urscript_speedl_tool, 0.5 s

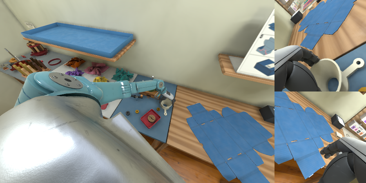R 531 544 -125, 0 100 0, 73 0 68, 96, tips 15 -12 123, 21 106 124, 4 106 125. L 242 649 420, 0 100 0, -99 0 13, 83, tips 15 4 125, 24 -96 126, 6 -93 125. Base. Head 47 50. Camera 699, 0 77 64, 100 0 0

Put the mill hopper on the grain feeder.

speedl(in_tool([0.000, 0.000, 0.000, 0.00, 0.00, 0.00]), a=5) # right
rq_move(0) # right
set_thumb([0.000, 0.000, 0.000]) # right
set_index([0.000, 0.000, 0.000]) # right
set_middle([0.000, 0.000, 0.000]) # right
speedl(in_tool([-0.003, 0.002, -0.123, 0.01, -0.02, -0.28]), a=5) # left
rq_move(73) # left
set_thumb([0.000, 0.000, 0.000]) # left
set_index([0.000, 0.000, 0.000]) # left
set_middle([0.000, 0.000, 0.000]) # left
set_base([0.000, 0.000, 0.000])
set_head([0.00, 0.00])
